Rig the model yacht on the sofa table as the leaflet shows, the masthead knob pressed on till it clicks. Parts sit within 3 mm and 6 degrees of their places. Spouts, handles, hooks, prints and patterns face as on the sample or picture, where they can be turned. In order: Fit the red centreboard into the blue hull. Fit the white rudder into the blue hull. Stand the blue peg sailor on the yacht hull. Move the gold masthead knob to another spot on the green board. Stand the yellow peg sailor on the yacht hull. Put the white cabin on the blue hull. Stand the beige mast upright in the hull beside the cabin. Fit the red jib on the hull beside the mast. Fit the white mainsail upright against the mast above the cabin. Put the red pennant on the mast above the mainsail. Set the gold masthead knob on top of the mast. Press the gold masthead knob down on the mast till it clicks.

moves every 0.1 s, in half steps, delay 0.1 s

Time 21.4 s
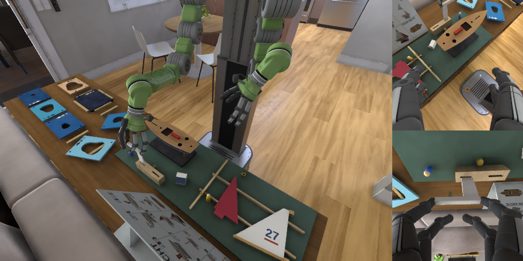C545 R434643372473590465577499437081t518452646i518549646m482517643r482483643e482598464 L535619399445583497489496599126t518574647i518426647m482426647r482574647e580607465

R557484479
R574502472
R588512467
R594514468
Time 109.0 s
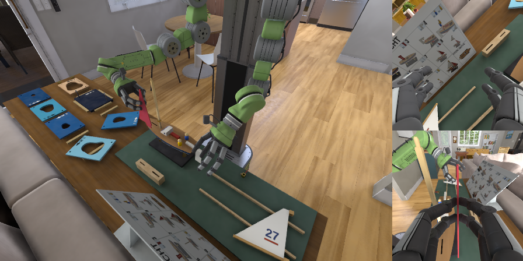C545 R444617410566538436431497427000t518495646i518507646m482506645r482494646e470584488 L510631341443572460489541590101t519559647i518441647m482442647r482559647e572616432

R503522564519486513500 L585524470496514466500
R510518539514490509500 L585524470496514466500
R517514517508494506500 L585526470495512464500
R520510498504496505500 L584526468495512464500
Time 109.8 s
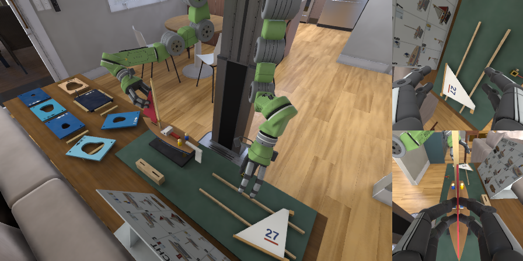C545 R449623417567551446437500422000t518495646i518507646m482506645r482494646e474584490 L548643328476590463530543585101t519559647i518441647m482442647r482559647e574614422

L582524473495514467500
L574522475495512470500
L564518478495510473500
L546514486496506480500
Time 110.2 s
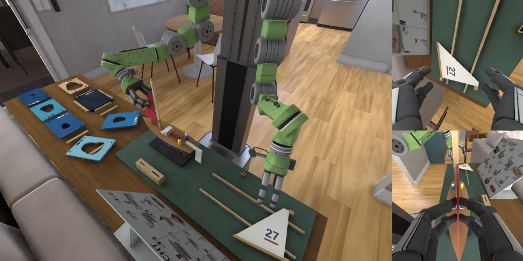C545 R449623417567551446437500422000t518495646i518507646m482506645r482494646e474584490 L564648322493592462547537580101t519559647i518441647m482442647r482559647e575614419

R501500502t500531478r500542465 L530508492498504489500
L513502497499502493500
hold
hold
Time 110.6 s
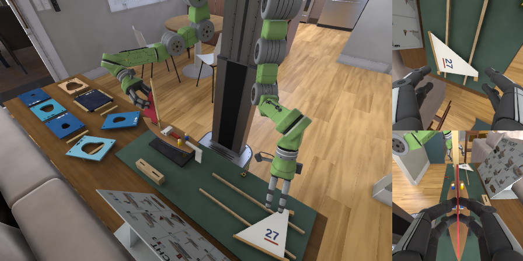C545 R449623417567551446437500422000t518495646i518507646m482506645r482494645e474584490 L568649321498592461551535579101t519559647i518441647m482442647r482559647e575614419

hold
hold
hold
hold
L500498503
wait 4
R500502503499500498500
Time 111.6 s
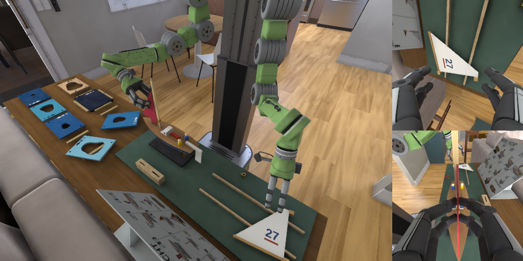C545 R449623417567551446437500422000t518495646i518507646m482506645r482494645e474584490 L568649321498592461550535579101t519559647i518441647m482442647r482559647e575614419

R500504503
R500506503497500500500
R501508502
R503510503
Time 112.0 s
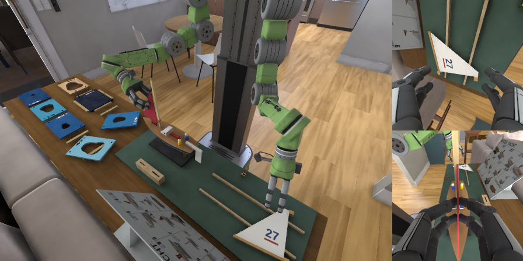C545 R449625417567549445437499422000t518495646i518507646m482506645r482494645e473585490 L568649321498592461550535579101t519559647i518441647m482442647r482559647e575614419

R501508502
R500512503
R501514502
R501514502
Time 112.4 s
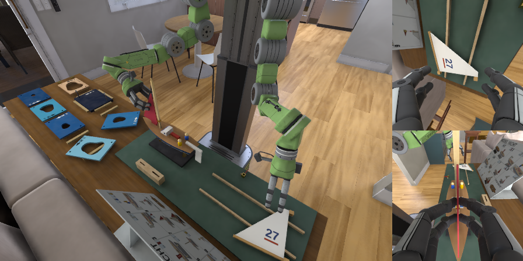C545 R449626417567549445437499422000t518495646i518507646m482506645r482494645e473586489 L568649321498592461550535579101t519559647i518441647m482442647r482559647e575614419

R501514502500500500500
R503514503
R503514503
R503514503
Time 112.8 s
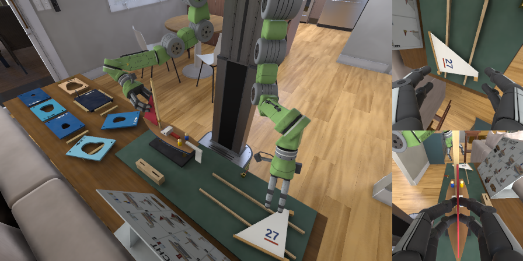C545 R449628417567549445437499422000t518495646i518507646m482506645r482494645e473587489 L568649321498592461550535579101t519559647i518441647m482442647r482559647e575614419

R500514503
R500514503
R503514503
R503516503
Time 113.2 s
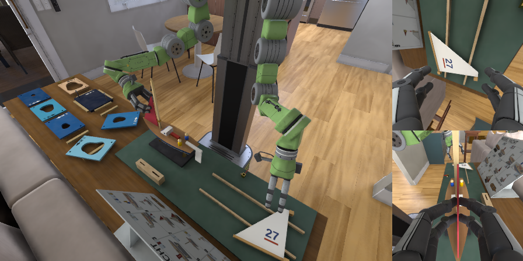C545 R449629417567549444437498423000t519495646i518507646m482506645r482494645e473587489 L568649321498592461550535579101t519559647i518441647m482442647r482559647e575614419

R503518503
hold
hold
R504508505500500500500t500517490i500474485m500476486r500524486 L504502499502498499500t500495500i500505500m500505500r500495500
R504500505498500501500t499500500i500499500m500499500r500501500 L511506498503498495500t500490500i500511500m500511500r500489500
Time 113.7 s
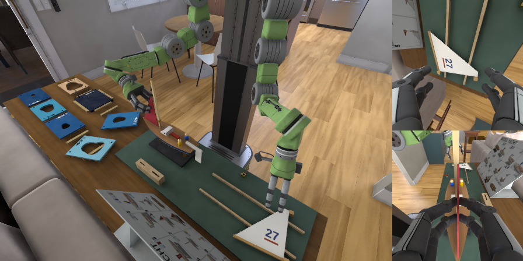C545 R449629417567549444437498423000t519495646i518507646m482506645r482494645e473588489 L568649321498592461550535579101t519558647i518442647m482442647r482559647e575614419

R503498503t500499500i500501500m500501500r500499500 L519508497505496490500t500490500i500511500m500512500r500489500
Rt500499500i500501500m500501500r500499500 L526512496507494486500t500492500i500511500m500512500r500489500
Rt500499499i500501499m500501499r500499499 L534514494507494483500t500495500i500512500m500512500r500488500
Rt500498499i500502499m500502499r500499499 L540518491508494482500t500496500i500512500m500512500r500488500
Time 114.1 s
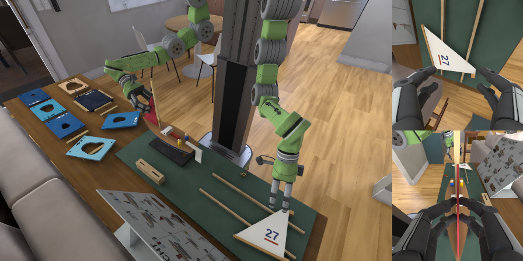C545 R449629417567549444437497423001t519492646i518509647m482509646r482491646e474588490 L573652320507593465550527582076t519547647i518455647m482456647r482545647e575613415

R500498503t500491500i500509500m500509500r500491500 L546522492510492478500t500494500i500512500m500512500r500488500
R495494507t500485501i500514501m500515501r500485501 L547522490511490477500t500492500i500512500m500512500r500488500
R486488515t500485501i500514501m500515501r500485501 L545526490510490478500t500490500i500505500m500505500r500495500
R479484519 L542528493508492479500t500488500i500505500m500505500r500495500
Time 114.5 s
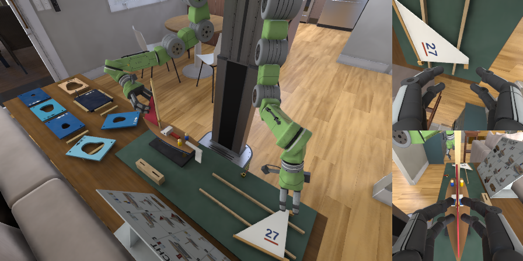C545 R448629418567549444437497423023t518480646i518519647m482519646r482481646e473587490 L583657317523594473548513587054t519539647i518469647m482470647r482531647e574611409

R471480518 L536528495508494482500t500499499i500503499m500503499r500497499
R468478512 L529528496507494486500t500497499i500511498m500510498r500490498
R466480492 L520524496504496489500t500496500i500502500m500501500r500498500
R465482467 L514524498502498493500t500496501
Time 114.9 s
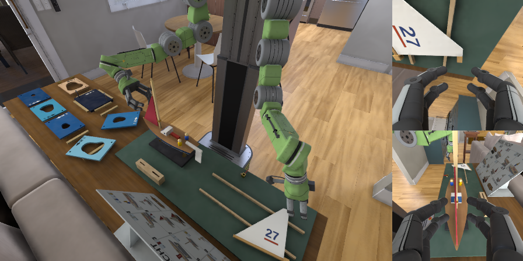C545 R442625420567549443437497423036t518474647i518526647m482526646r482474647e468583489 L591664316535591480545502589040t519532646i518476646m482476646r482525646e574609405

R464486441 L507518499502498496500t500496501
R465490424 L503514500
R469492423 L501506502i500499500
R475494432498502501500
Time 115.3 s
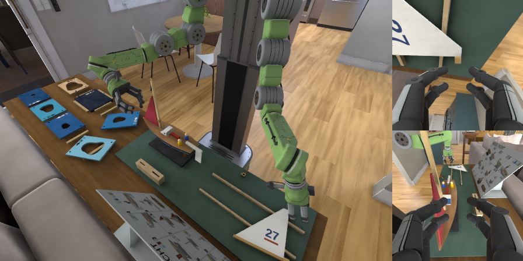C545 R434622407567548444437498422036t518474647i518526647m482526646r482474647e457580479 L592667316538591482544500590037t519527647i518474647m482474647r482526647e574609404

R482494452
R489496470
R495496486
hold
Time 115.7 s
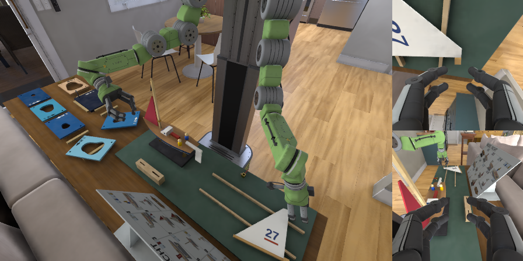C545 R430621397567548444437497422036t518474647i518526647m482526646r482474647e452578474 L592667316538591481544500590038t519527647i518473647m482474647r482526647e574609405

hold
hold
hold
hold
R500500503
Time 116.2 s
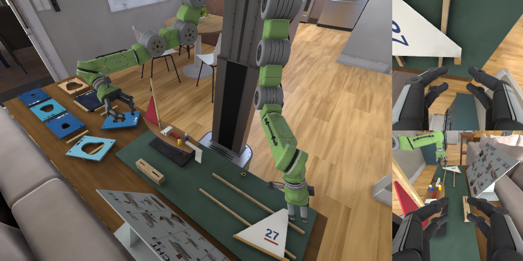C545 R430621397567549443437497423036t518474647i518526647m482526646r482474647e453578474 L592667316538591481544500590038t519527647i518473647m482474647r482526647e574609404

hold
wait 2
L498512501t500494500i500505500m500505500r500495500
L497524503
L497528503t500494500i500505500m500505500r500495500
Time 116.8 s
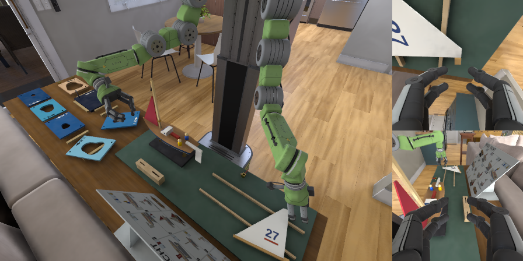C545 R430621397567548443437497423036t518474647i518526647m482526646r482474647e453578474 L592669316538591482544500590032t519524647i518475647m482476647r482524647e574609404

L500524503t500498500i500501500m500501500r500499500
L501518502t500495498i500506498m500506498r500494498
L501512502t500499500i500502500m500502500r500498500
Lt500497499i500504499m500504499r500496499
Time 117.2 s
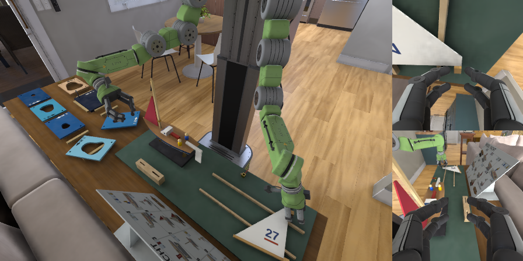C545 R430621397567549443437497423036t518474647i518526647m482526646r482474647e453578474 L592674316538591482544500590022t519518646i518480646m482481646r482519646e574609404

Lt500494498i500508498m500508498r500492498
Lt500501501i500500501m500500501r500500501
Lt500503501
Lt500500501i500499501m500499501r500501501
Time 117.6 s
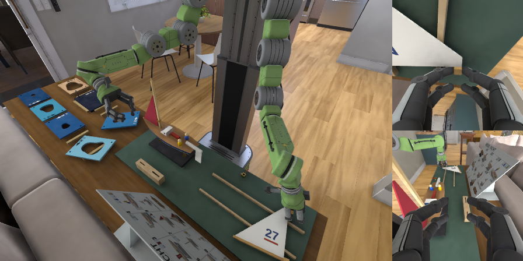C545 R430621397567548443437497423036t518474647i518526647m482526646r482474647e453579474 L592675316538591481544500590016t519516646i518484646m482484646r482516646e574609404

L501502502t500495500i500504500m500504500r500496500
hold
L500502503t500496500i500504500m500504500r500496500
Lt500495500i500504500m500504500r500496500
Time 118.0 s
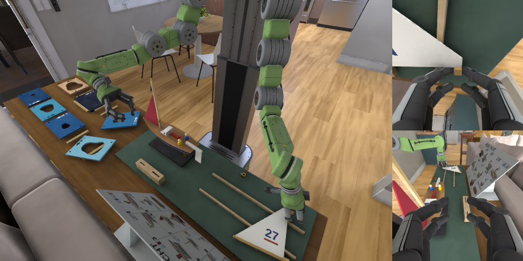C545 R430621397567548443437497423036t518474647i518526647m482526646r482474647e453578474 L592675316538591481544500590012t519513646i518486646m482486646r482514646e574609404

Lt499500500i500500501m500504500r500496500
Lt500501500m500504500r500496500
Li500500499m500504500r500496500
Lm500504500r500495500
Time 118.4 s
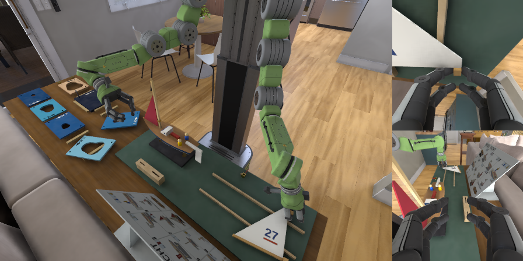C545 R430621397567548443437497423036t518474647i518526647m482526646r482474647e453578474 L592675316538591481544500590012t518513647i518485647m482491646r482509646e574609404

L501498502m500505500r500495500
Lt500493497i500510496m500508496r500492496
Lt500484493i500522490m500519489r500481489
Lt500483492i500524489m500521487r500479487
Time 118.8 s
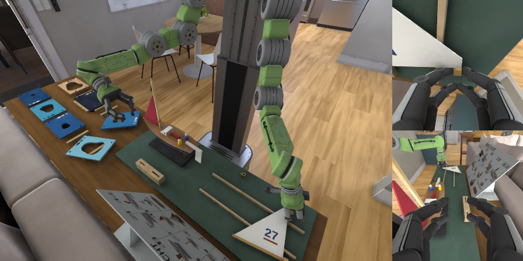C545 R430621397567549443437497423036t518474647i518526647m482526646r482474647e453578474 L592675316538591481544500590008t519512646i518487646m482494646r482506646e574609404

Li500523489m500521488r500479488
Lt500484492i500524488m500522487r500478487
Lt500483492i500525488m500523487r500477487
L501494502t500482491i500526487m500524486r500476486
L501486502i500526486m500525485r500475485
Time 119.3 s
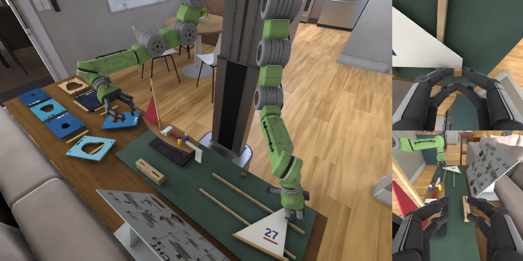C545 R430621397567548443437497423036t518474647i518526647m482526646r482474647e453578474 L592675316538591481544500590005t519510646i518489646m482495645r482505645e574609404

L500476503t500481490i500527485r500475484
L500468503t500480490i500528485m500526484r500474484
L500460503t500480489i500529484m500527483r500473483
L500454500t500479489i500530483m500528482r500472482
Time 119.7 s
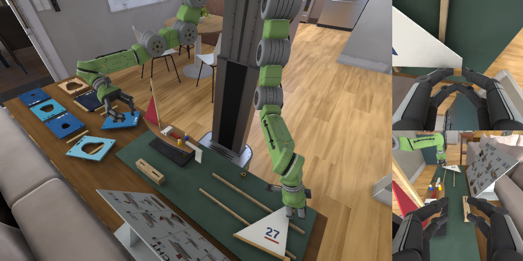C545 R430621397567548443437497423036t518474647i518526647m482526646r482474647e453578474 L592670316538591481544500590005t519510646i518489646m482495645r482505645e574609405

L500452500t500479488i500531482m500529481r500472481
L501454502t500478488r500471481
L500458503i500532481m500530480r500470480
L501464502t500477487i500533480m500531479r500469479
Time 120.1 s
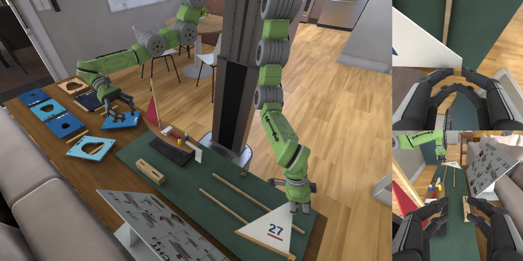C545 R430621397567548443437497423036t518474647i518526647m482526646r482474647e453578474 L592660316538591481544500590005t519510646i518489646m482495645r482505645e574609404

L501474502i500534479m500532478r500469478
L501482502t500476486i500535478r500468477
Lm500533477r500467477
L500496503t500475485i500536477m500534476r500466476
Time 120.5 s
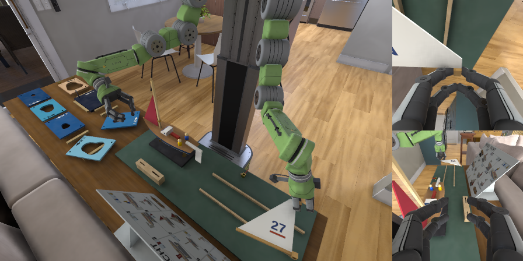C545 R430621397567548443437497423036t518474647i518526647m482526646r482474647e453578474 L592655316538591481544500590005t519510646i518489646m482495645r482504645e574608404

Li500537476m500535475r500466475
L501498502t500474484i500538475m500535474r500465474
Li500538474m500536473r500464473
Lt500473483i500539473
R501496502497500500500 L495494504497500503500t500472483i500540472m500537471r500463471
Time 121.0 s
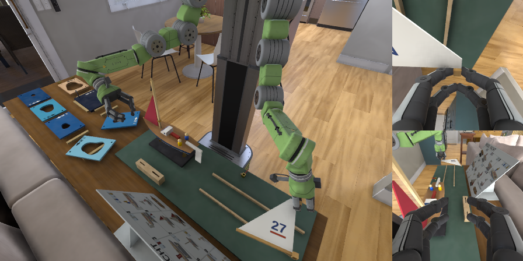C545 R430621397567548443437497423036t518474647i518526647m482526646r482474647e453578474 L592655316538591481544500590004t519509645i518489645m482495645r482504645e574608404

R500490500495502497500 L487488509494498505500i500541470m500538470r500462470
R500480497490504495500 L473478518492496509500t500472482m500539469
R499470493483506493500 L459464526490494516500t500471482i500542469r500461469
R496462490478508490500 L447452534486492523500t500470480i500543467m500540467r500460467
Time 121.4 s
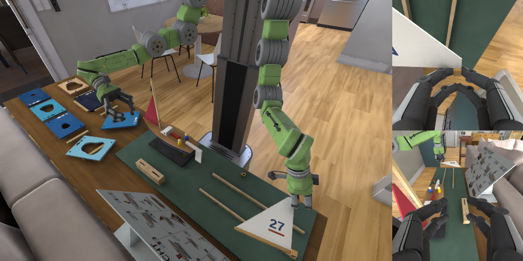C545 R430618395567544439435494424036t518474647i518526647m482526646r482474647e453579475 L587652318534592478542506591004t519509645i518489645m482495645r482505645e573610408

R497454487474510488500 L434446540481490527500
R497448484472512487500 L426442544481490530500
R498448483472512487500 L426440544482488531500
R497448481471512488500 L427440541484488533500
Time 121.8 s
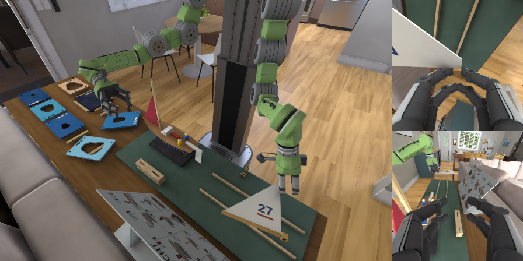C545 R429608392564526428428487431036t518474647i518526647m482526646r482474647e454580477 L573640326517593467532526591004t519509645i518489645m482495645r482504645e573612418

R498450480470512487500 L428444539487488533500
R500450482470512487500 L427446541488490535500
R500450482470512487500 L428446539492490536500
R500450482471512488500 L428446539493490538500
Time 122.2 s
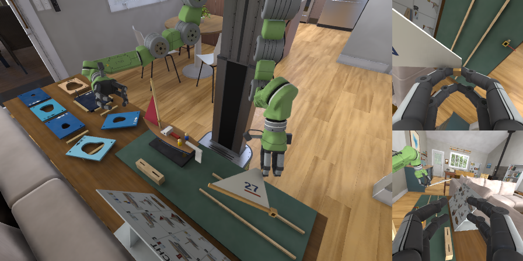C545 R428597387559503419421479442036t518474647i518526647m482526646r482474647e457583478 L556629334498591458516542589004t519509645i518489645m482495645r482504645e572612425

R498448480472512487500 L428446539493490538500
R498452483472510487500 L430450538495488537500
R498458486475510490500 L428452537498490537500e498500513
R498466489481508490500 L428454534501490537500e497500508
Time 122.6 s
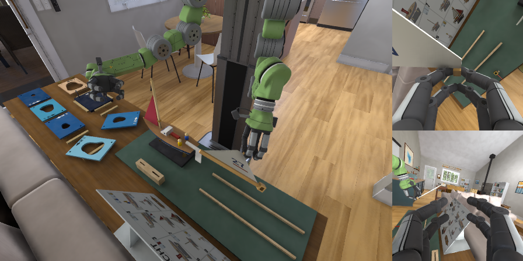C545 R427586383552482417415476453036t518474647i518526647m482526646r482474647e459585477 L540617342478586453497547588004t519509645i518489645m482495645r482504645e572611429

R501476492486506493500 L429454531503492537500e497498505
R502486496492504497500 L429456531505492539500e497496505
R503494500 L430460530506492537500e497500505
L430460530506492537500e497500505
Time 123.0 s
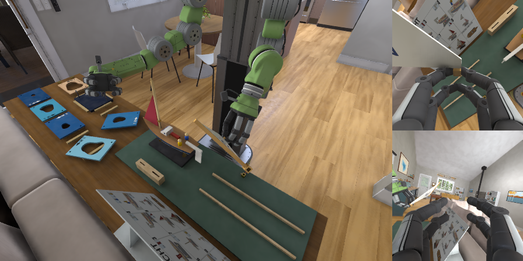C545 R427581381548473416412476458036t518474647i518526647m482526646r482474647e460586477 L524608349459578453479542588004t519509645i518489645m482495645r482504645e571611431

L430460530507494539500e497500505
L432462528509494537500t500471482e497500503
L432464528512494535500e494500500
L434464528513496533500e492500497
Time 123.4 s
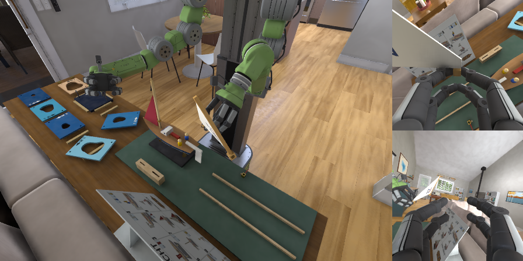C545 R427581381548472416412476458036t518474647i518526647m482526646r482474647e460586477 L508600354442568455464528589004t519509645i518489645m482495645r482504645e570611431

L436464527515496535500e492500497
L435466526516496536500e492500497
L435466526518498535500e492500497
L437466526518498532500e492500497
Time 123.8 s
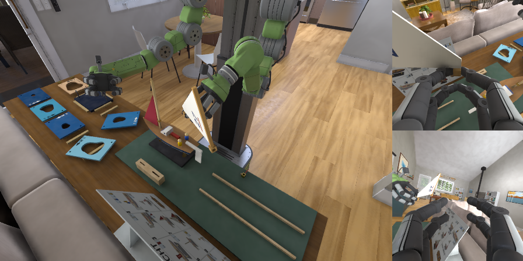C545 R427581381548472416412476458036t518474647i518526647m482526646r482474647e460586477 L493592360428556460456507590004t519509645i518489645m482495645r482504645e568611431

L437466526518498532500e490500498
L439468527521498532500e489500496
L442468527522500531500e488500495
L444468528524502530500e486500493
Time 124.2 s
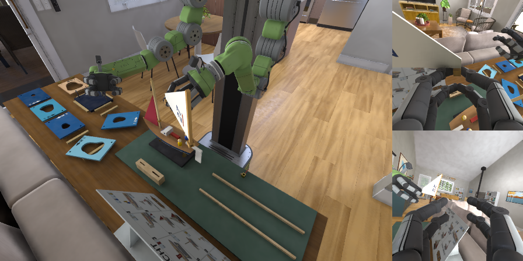C545 R427581381548472416412476458036t518474647i518526647m482526646r482474647e460586477 L479585366417544466455483588004t519509645i518489645m482495645r482504645e566611430

L444468528524502530500e486498493
L444468528525502529500e486498496
L444470528525502529500i500544466e485498495
L446470529524502527500e483500496
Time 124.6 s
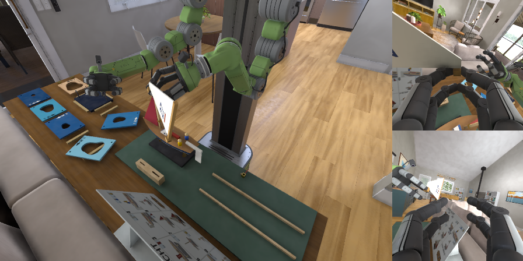C545 R427581381548472416412476458036t518474647i518526647m482526646r482474647e460586477 L466578372408531474462459583004t519509645i518489645m482495645r482504645e563610429

L447470528525504526500e483500496
L447470528528504526500e481500493
L449474527530504525500
L449472527528506523500
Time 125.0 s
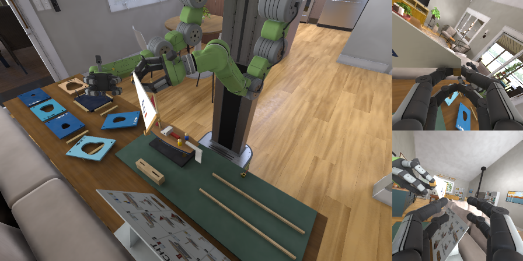C545 R427581381548472416412476458036t518474647i518526647m482526646r482474647e460587477 L453571378403517481474436573003t519509645i518490645m482495645r482504645e559610428

L450472525528508523500
L452474527528508523500
L452474527530506522500
L453476525528506520500
